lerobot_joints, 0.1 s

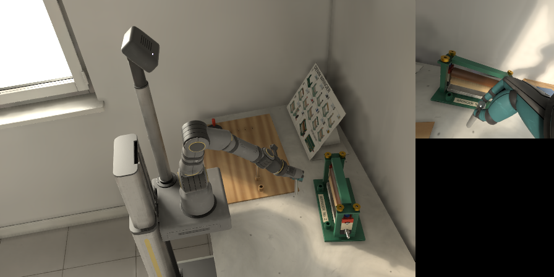R joints 86 12 85 137 81 -11 -53, 467 0 945, 21 32 -92, 86 -51 1, 4, tips 12 25 104, 13 46 106, 6 38 53. Torso joints 540. Base. Camera 104 -1138 2283, 2 74 -67, 98 -13 -12
{"j1.pos": 86.3, "j2.pos": 12.4, "j3.pos": 85.3, "j4.pos": 136.8, "j5.pos": 81.4, "j6.pos": -11.4, "j7.pos": -53.2, "grip.pos": 5, "thumb_x.pos": 12.4, "thumb_y.pos": 25.1, "thumb_z.pos": 104.3, "index_x.pos": 13.5, "index_y.pos": 46.1, "index_z.pos": 105.9, "middle_x.pos": 5.7, "middle_y.pos": 37.8, "middle_z.pos": 52.9, "t1.pos": 539.7, "forward.pos": 0.0, "left.pos": 0.0, "turn_left.pos": 0.0}

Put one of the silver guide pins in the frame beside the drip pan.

{"j1.pos": 63.9, "j2.pos": 24.9, "j3.pos": 67.8, "j4.pos": 127.1, "j5.pos": 85.1, "j6.pos": -37.8, "j7.pos": -43.3, "grip.pos": 0, "thumb_x.pos": 13.2, "thumb_y.pos": 36.7, "thumb_z.pos": 100.6, "index_x.pos": 15.4, "index_y.pos": 33.6, "index_z.pos": 100.9, "middle_x.pos": 5.7, "middle_y.pos": 37.8, "middle_z.pos": 52.8, "t1.pos": 540.0, "forward.pos": 0.1, "left.pos": 0.0, "turn_left.pos": 0.0}
